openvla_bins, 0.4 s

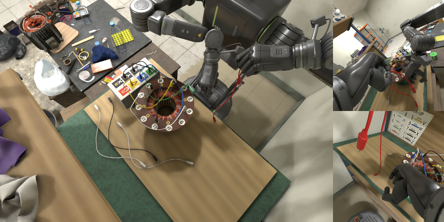R 208 -90 758, 33 49 81, -47 83 -31, 14, tips 17 26 106, 17 67 107, 7 43 74, -10 41 66, -21 39 60. L 238 -131 534, -31 28 91, 92 31 22, 0, tips 18 -40 107, 19 -52 108, 6 -45 63, -10 -43 56, -22 -41 51. Base. Camera 832, -2 -37 -93

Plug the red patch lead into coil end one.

128 128 128 128 128 128 37 128 128 128 128 128 128 128 128 128 128 128 128 128 128 128 128 121 109 128 128 128 1 128 128 128 128 128 128 128 128 128 128 128 128 128 128 128 128 128 128
